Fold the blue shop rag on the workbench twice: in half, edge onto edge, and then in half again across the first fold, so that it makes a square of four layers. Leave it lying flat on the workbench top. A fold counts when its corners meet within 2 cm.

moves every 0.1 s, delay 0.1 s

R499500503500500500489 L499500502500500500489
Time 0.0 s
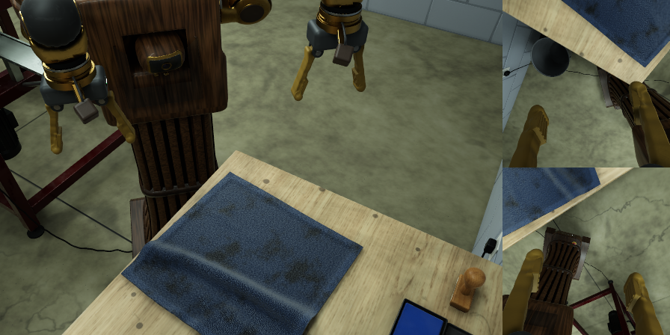C546 R436625383500600500402500478100e400555454 L534619409500600500402500479100e512551486

R508503506500497500500 L501504495499497499500
R522510512500493500479 L504513483497493498479
R538518519500487500500 L508524470496487497500
R550525524500483500478 L511532460495483497478
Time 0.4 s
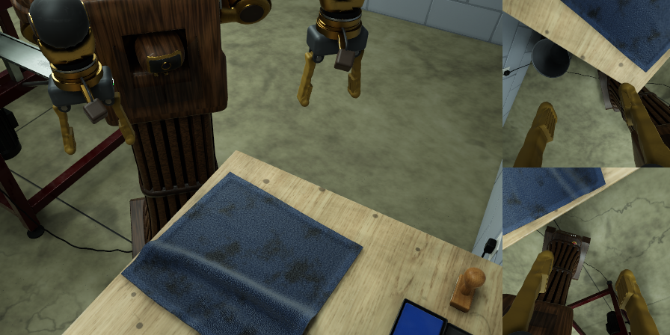C546 R441627385500600500404500473074e403556454 L535622404501600498404501473073e512553482

R556529528500481500500 L512537455494481496500
R559532530500480499477e532527480 L512540453493480496477
R560535531500479499500e526531473 L512543453492479495500
R560536530500478499500e524536468 L512545453492479495500
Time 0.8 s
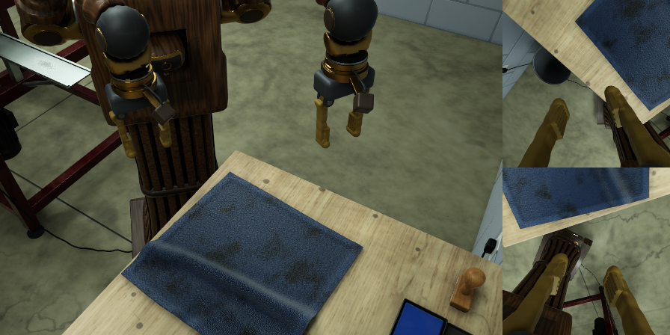C546 R460637394499600500412499452041e412560453 L539634389507600493412502452040e511562468

R548530524500482499500e516536464 L509537463493483496500
R530519516e503533461 L505523478
Re489530458 L502509492497495499500
Re483530457
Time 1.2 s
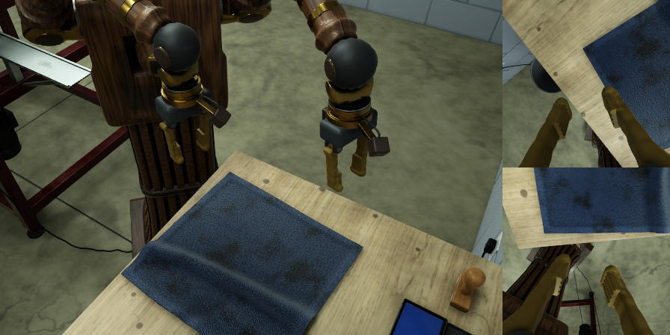C546 R473645399499600500421500439041e413566445 L542644379511599489420502440040e511570459

Re482532457
Re484535459
Re486538461
Re489542462
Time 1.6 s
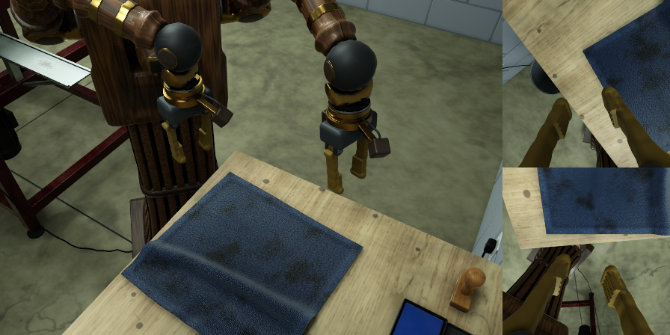C546 R473645400500600500421500439041e405572435 L542644379511599488421502439040e511570459

R505504504500498500490e499543468 L500505498499497499490
R522517511500492500500e519543478 L504520485497491498500
R537531519500485500500e538543488 L507536474496485497500
R545542523500481500500e548545494 L509547469494482496500
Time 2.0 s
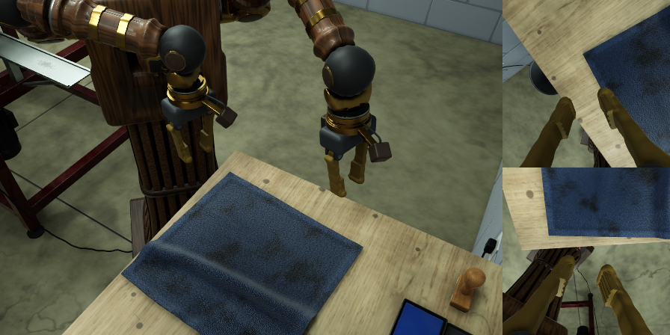C546 R476648401500600500423500436031e403580428 L543647376513598487424502435030e510572458

R543546522499482500500e545547496 L508549473494483496500
R532545517499486499500 L504545481495486497500
R521538513499491499500 L502536489496491498500
R510525507 L501523496
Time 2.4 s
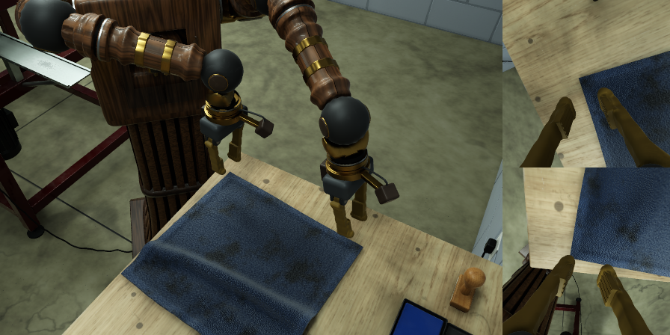C546 R489662407500600500437500423031e415591427 L545662367519597486437501423030e510585449

R504512505500498500500 L500511501
hold
hold
hold
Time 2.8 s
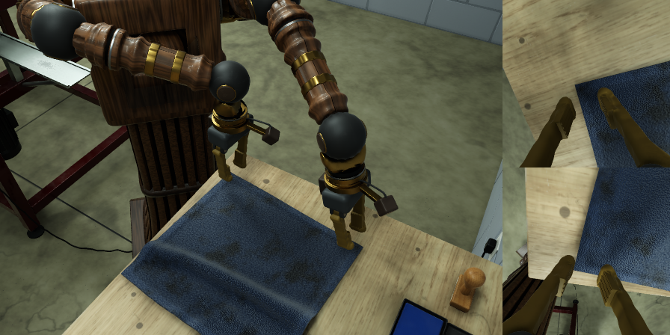C546 R491667408500600500439500421031e418594427 L546666365520597484439500421030e510589447

hold
hold
R498498502
R498498503 L499498505
